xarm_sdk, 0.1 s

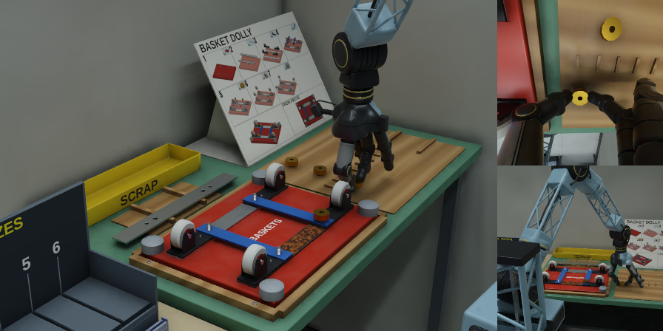R 642 -267 39, 0 -6 -100, 11 -99 6, 23, tips 0 -24 175, 30 102 174, 0 22 177, -30 99 175. Base. Camera -116 961 695, 60 -69 -40, -76 -65 1
arm.set_servo_cartesian([642.5, -266.6, 39.4, 176.3, 0.6, 6.6])
arm.set_gripper_position(126)
arm.move_thumb(0.0, -24.2, 175.5)
arm.move_index(30.3, 102.0, 173.9)
arm.move_middle(0.0, 21.6, 177.4)
arm.move_ring(-30.3, 99.2, 175.0)
base.move(0.0, 0.0, 0.0)

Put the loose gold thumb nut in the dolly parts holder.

arm.set_servo_cartesian([643.5, -266.3, 27.2, 176.1, 0.4, 6.8])
arm.set_gripper_position(43)
arm.move_thumb(0.0, -21.2, 174.5)
arm.move_index(30.3, 104.1, 172.9)
arm.move_middle(0.0, 17.6, 176.4)
arm.move_ring(-30.3, 99.1, 175.1)
base.move(-0.1, 0.0, 0.0)
